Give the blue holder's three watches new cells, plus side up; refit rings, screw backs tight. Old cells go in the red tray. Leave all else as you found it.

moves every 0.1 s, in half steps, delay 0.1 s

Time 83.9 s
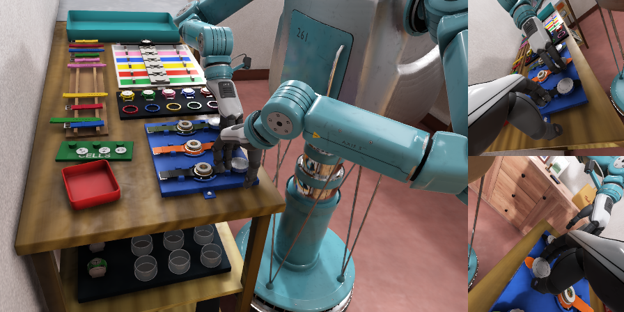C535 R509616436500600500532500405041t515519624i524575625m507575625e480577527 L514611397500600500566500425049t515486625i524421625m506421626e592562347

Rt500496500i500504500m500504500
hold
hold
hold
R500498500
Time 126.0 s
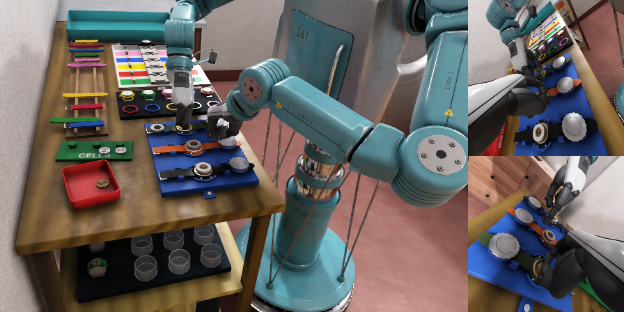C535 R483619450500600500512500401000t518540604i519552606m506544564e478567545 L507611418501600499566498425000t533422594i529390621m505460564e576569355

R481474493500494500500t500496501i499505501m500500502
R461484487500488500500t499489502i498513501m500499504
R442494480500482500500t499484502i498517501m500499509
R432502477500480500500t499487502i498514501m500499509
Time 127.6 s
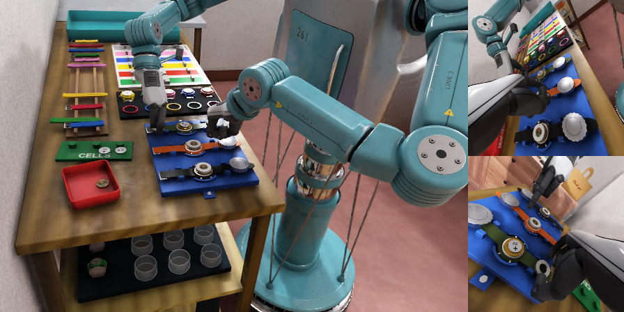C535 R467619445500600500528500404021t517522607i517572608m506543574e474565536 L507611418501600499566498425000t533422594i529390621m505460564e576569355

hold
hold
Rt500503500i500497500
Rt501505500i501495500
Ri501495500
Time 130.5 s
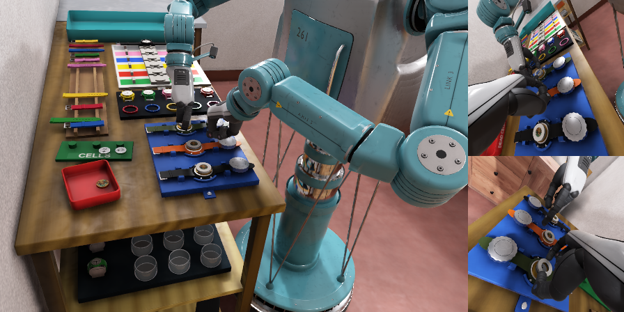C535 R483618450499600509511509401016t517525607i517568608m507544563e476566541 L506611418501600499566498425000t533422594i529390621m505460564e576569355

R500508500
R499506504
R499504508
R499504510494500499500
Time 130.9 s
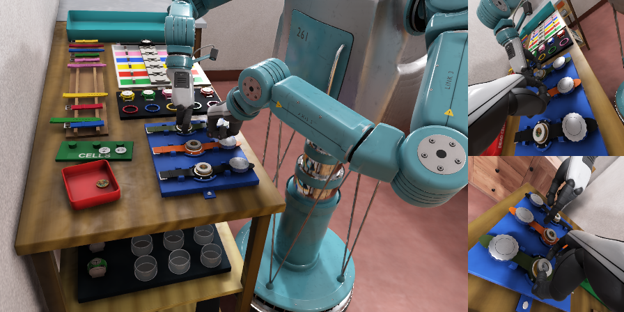C535 R483619451499599510511510401016t517525606i517568608m507544563e476567541 L507611418501600499566498425000t533422594i529390621m505460564e576569355

R499504508488500498500
R499504506486500498500
R500504502488500498500t500503499i501495498
R500504500492500499500t500501500i500498500
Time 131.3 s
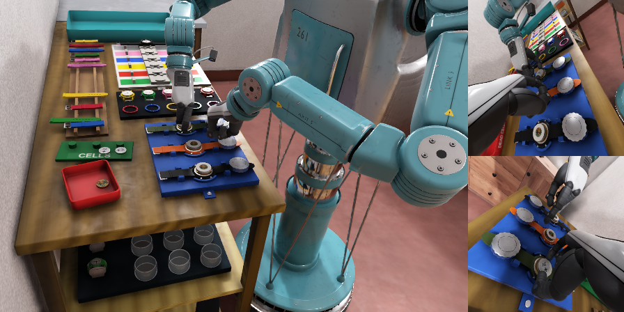C535 R483619451500600502511502401016t517525606i517568608m507544563e478566545 L507611418501600499566498425000t533422594i529390621m505460564e576569355

R500502498t500499500i500501500
R500500498t500498500i500502500
R500498498t500497500i500503500
Ri499504500m500500501
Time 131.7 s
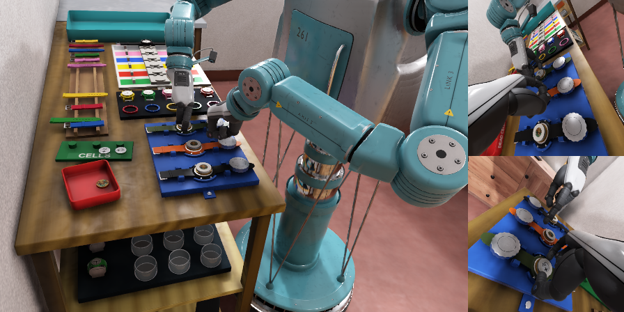C535 R482619451500600500511500401018t517523607i517569608m507544563e478567546 L507611418501600499566498425000t533422594i529390621m505460564e576569355

Rm500499505
Rm500499506
Rt499499500m500500506
Rm500500506
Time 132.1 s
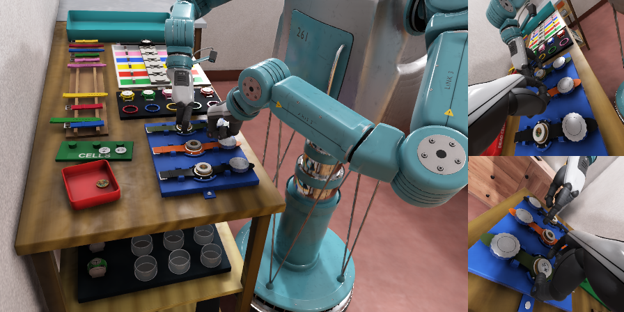C535 R483619451500600500511500401021t517522607i517572608m507543568e478567546 L507611418501600499566498425000t533422594i529390621m505460564e576569355

R500492500m500500505 L500506500
R500478498m500500504 L500520500
R506472483 L500528500
R516480458 L500530500
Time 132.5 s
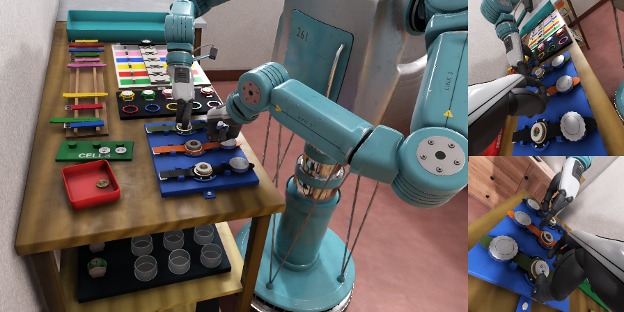C535 R483616450500600500511500401022t516521607i517572608m506543574e477566545 L507614418501600499566498425000t533422594i529390621m505460564e577571356

R525490433 L500526498
R531498415 L503522496
R529500419 L503518496
R522500438 L504520497
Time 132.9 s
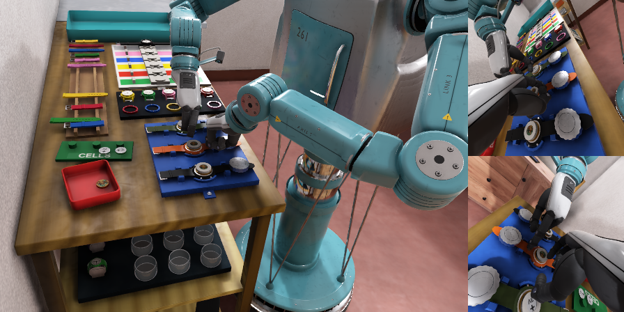C535 R489614434500600500511500401022t516521607i517572608m506544574e476571529 L507618417500600500566500425000t533422594i529388620m505460564e578572356

R513502465 L504520499
R504500486 L502518498i499504502
hold
R498500500 L502516498i499505502
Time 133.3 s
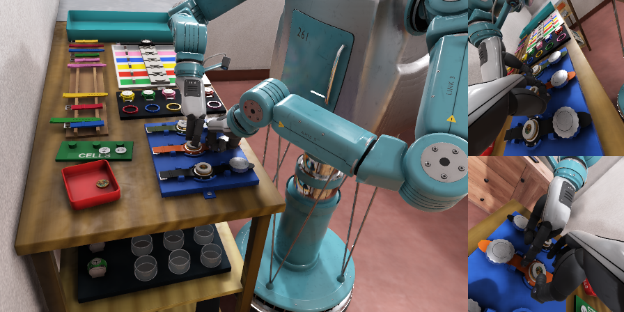C535 R490614429500600500511500401022t516521607i517572608m506544574e476573524 L507618417499600502566502425000t533422594i529387620m505460564e580572356

Li499506502
Li499507503
Li499507503
R498504502
R498510502 Li499508503
R500516502 Li499509503
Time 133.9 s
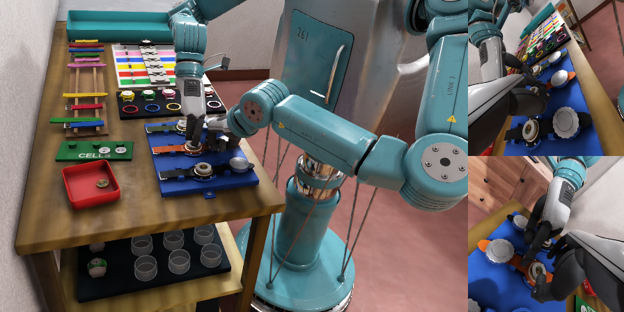C535 R490615429500600500511500401022t516521607i517572608m506544574e477573524 L507618417499600502566502425000t533422594i529387620m505460564e580572356

R500520500
R500520500 Li499510504
R498514500
R498508500 Li498510504
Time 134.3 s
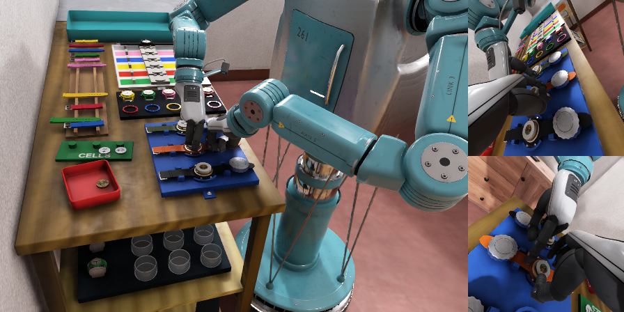C535 R490618430500600500511500401022t516521607i517572608m506544574e477574525 L507618418499600502566502425000t533422594i529388620m505460564e580572356

hold
hold
Rt501503500i501497500 Li499510503
Rt501505500i501495500
Ri501495500
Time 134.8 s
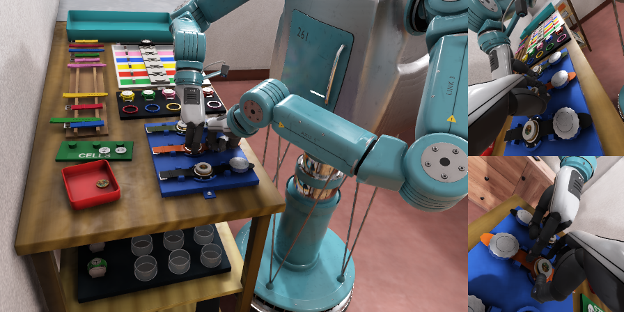C535 R490619430500600500511500401021t516522607i517572608m506544574e478574525 L507618418499600502566502425000t533422594i529388621m505460564e580572356

Ri500495500 Li499511503
Rt500498500i500499500 Li498512504
Rt500500499i500498499m500500499
Rt500503498i501496498m500500497 Li498512504
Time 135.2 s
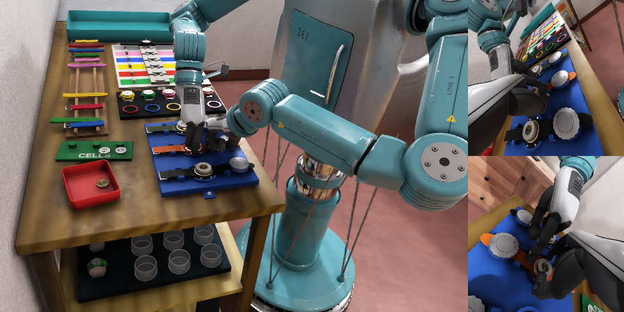C535 R490619430500600500511500401016t517525607i517567608m506544574e478574525 L506618418499600502566502425000t533422594i529389621m505460564e580572356

Rt500506498i501494498 Li499513504
R500498500i501494498m500500497
R498486500i501493498m500500497
R494474497m500500497 Li498513504
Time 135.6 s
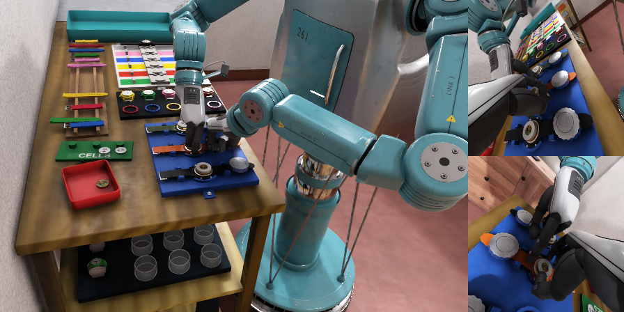C535 R490619430500600500511500401015t517525607i517567608m507544571e478574525 L506618418499600502566502425000t533422594i529389621m505460564e580572356

R477476491500494500500i501493497m500500497 Li498514504
R456484484500488500500m500500497
R434492477500482500500
R427498474500478500500m500500497
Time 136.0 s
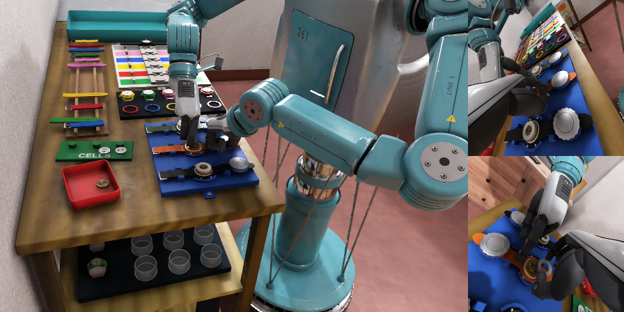C535 R484614428500600500517500401015t517525607i517567608m507544567e474570522 L506618418499600502566503425000t533422594i529390621m505460564e580572356

R440506478500482500500
R464512485500490500500
R483510494500496500500m500501498 Li498514504
R494504497500498500500
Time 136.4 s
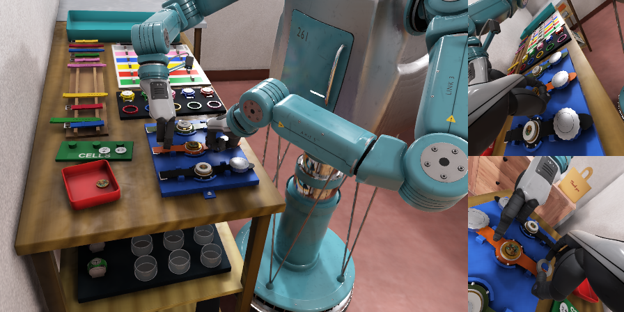C535 R474616424500600500528500404015t517525607i517567608m507544564e473568517 L506618418498600502566503425000t533422594i529390621m505460564e580572356

hold
hold
hold
R500506502
R500512502
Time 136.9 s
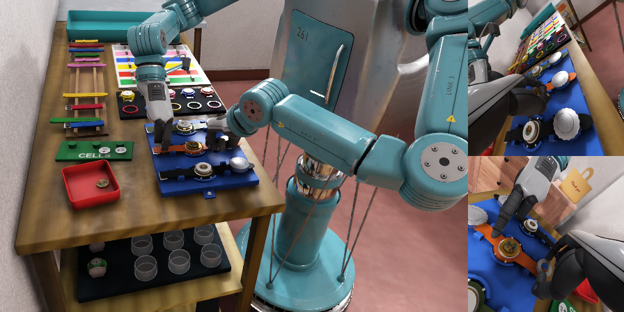C535 R473616424500600500528500404016t517525607i517567608m507545563e473568517 L506618418498600502566503425000t533422594i529390621m505460564e580572356

R500516502
R498516500
R498512500 Li499515504
R500508500t500504498i501495498
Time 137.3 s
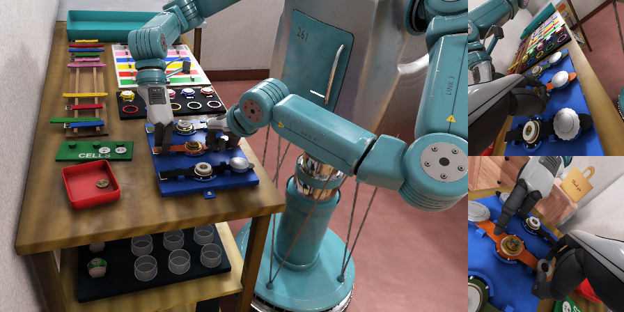C535 R473618424500600500528500404016t517525607i517567608m507545563e474569517 L506618418498600502566503425000t533422594i529390621m505460564e580572356

R500506500t500501499i500498499
Rt500499500i500501500
Rt500498500 Li498515505
Rt500497500i500502500
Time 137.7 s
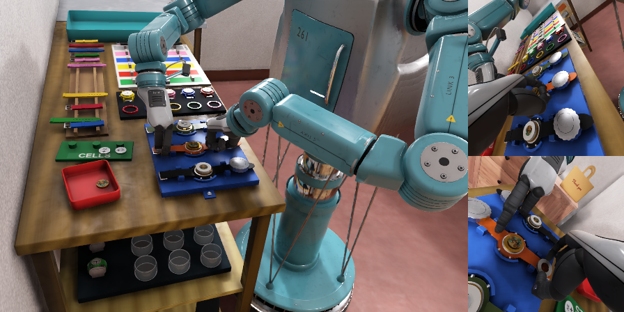C535 R473620424500600500528500404016t517525607i517567608m507545563e474570517 L506618418498600502566503425000t533422594i529390621m505460564e580572356

Ri499505500m500499504
Ri499504500m500499506 Li499514504
Rm500500506 Li499513504
R498498498m500500506
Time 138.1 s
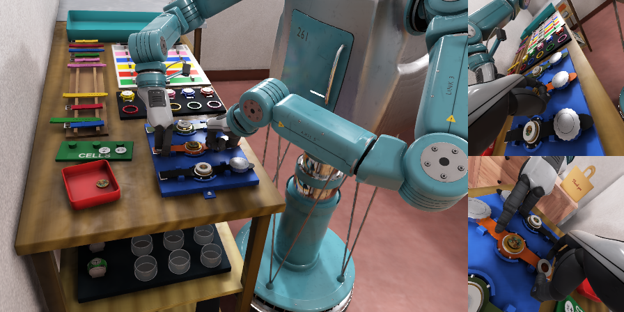C535 R473620424500600500528500404021t517522607i517572608m507544567e474570517 L506618418498600502566503425000t533422594i529390622m505460564e580572356

R500486498m500500505e492488501 Li499512503
R502474500t500503499i501497499m500500504 Li498514503
R517474506500506500500t499502499i500498499 Li498513503
R537482513500512500500t500504499i501496499m500500499
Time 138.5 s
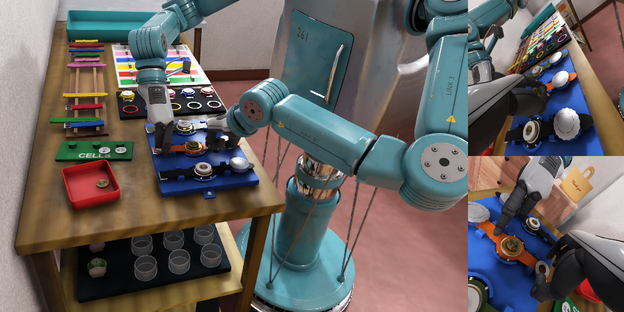C535 R474616424500600500528500404019t517523606i517570608m507544573e473567518 L506618418498600502566503425000t533422594i529390621m505460564e580573356

R560492518500518500500t500503500i500497500m500500501
R570500523500520500500t500501500i500498500m500500501
R562502520500518498500
R541500513500512498500i500499500
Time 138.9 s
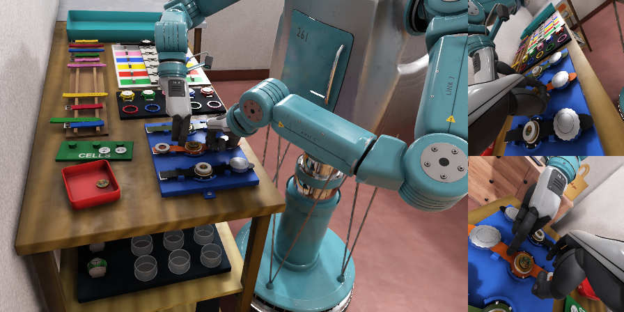C535 R486614428499600500515500401015t517526606i517567607m507544574e475571524 L506618418498600502566503425000t533422594i529390621m505460564e580573356

R520500505500506500500t500502499i500497499m500500498
Rt500500501i500499500m499500500
Rt500501501i500501501m500500501
Rm500500501
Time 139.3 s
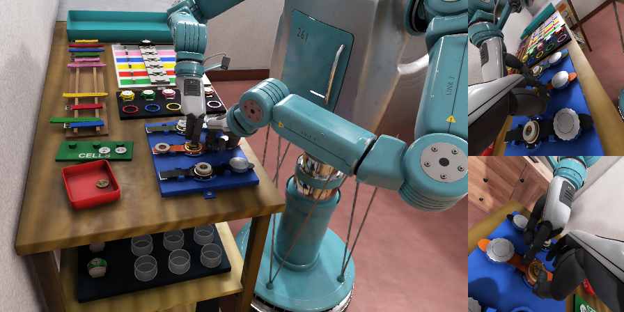C535 R490614429500600500511500401013t517527606i517566607m506544573e476572524 L506618418498600502566503425000t533422594i529390621m505460564e580573356

R500500498i500501500
R500504500
R500510500
R500516500
R500520500500500498500 Li499514504
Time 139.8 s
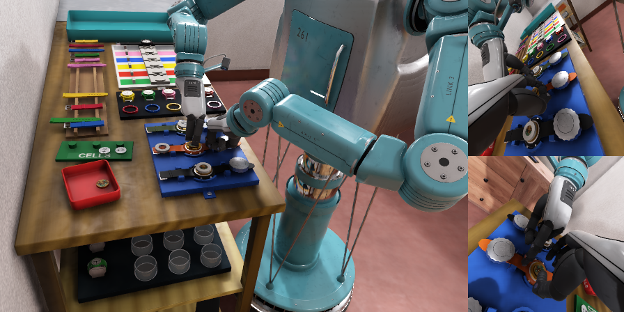C535 R490615430500600500511500401014t517527607i517567607m506544574e476572524 L506618418498600502566503425000t533422594i529390621m505460564e580573356

R500518500
R498514500
R498510498t501501499
R500508500t501504498i501496499m500500499
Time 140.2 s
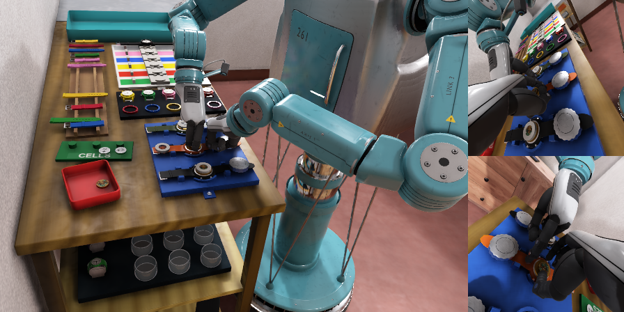C535 R490619430500600500511500401014t517527607i517567607m506544574e477573525 L506618418498600502566503425000t533422594i529390621m505460564e580573356

R500506500t501502500i500498500m499500500
Rt500503499i500497499m500500499
Rt501507498i501494498m500500497
Rt500508497i501493497
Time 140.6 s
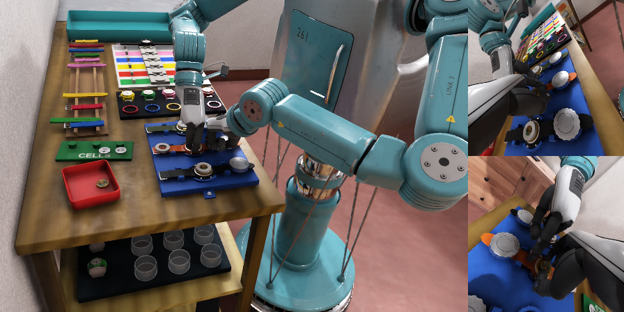C535 R490620430500600500511500401010t518529606i518565607m506544574e477574525 L506618418498600502566503425000t533422594i529390621m505460564e580573356

Rt501511496i502491496m500500497
R500502498502500500500t501513494i502489494m500500497
R500500498510500501500t501514494i502487494m500500497
R501498496520500503500m500500497
